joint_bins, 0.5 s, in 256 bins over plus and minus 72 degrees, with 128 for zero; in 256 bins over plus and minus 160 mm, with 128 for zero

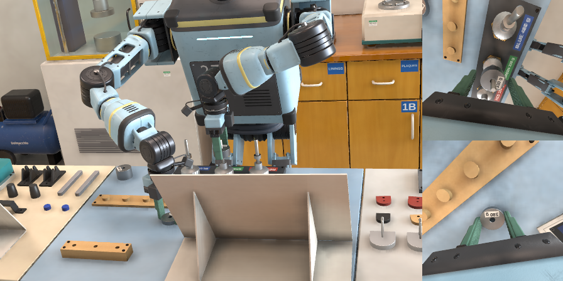R joints 102 18 -105 74 -93 71 -99, 548 -103 13, -1 0 -100, 40 92 -1, 49. L joints 120 10 -111 117 -90 69 17, 330 1 109, -1 0 -100, -100 -2 1, 70. Torso joints 450. Base. Camera 1884 471 862, -87 -28 -41, -25 96 -12

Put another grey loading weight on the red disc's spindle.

135 129 130 142 129 134 134 91 138 147 135 143 138 135 94 163 127 128 128 128
